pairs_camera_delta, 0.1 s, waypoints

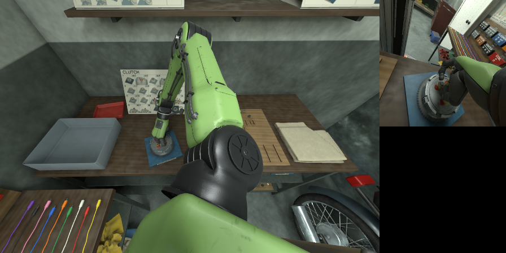R -139 79 690, 0 63 78, -39 71 -58, 0, tips 9 36 106, 28 56 108, 7 45 70, -10 43 61. Base. Head -66 52. Camera 689, 0 -61 -79

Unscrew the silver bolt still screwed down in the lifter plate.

position x=+0 y=+0 z=+0 rotation rx=+0.8 ry=+0.3 rz=+0.3 grip=+5 thumb thumb_x=+11 thumb_y=-3 thumb_z=+0 index index_x=-9 index_y=+4 index_z=+0 middle middle_x=+0 middle_y=+0 middle_z=-1 ring ring_x=+0 ring_y=+0 ring_z=+0 | base forward=+0 left=+0 turn_left=+0.0 | head pan=+0.4 tilt=+0.0
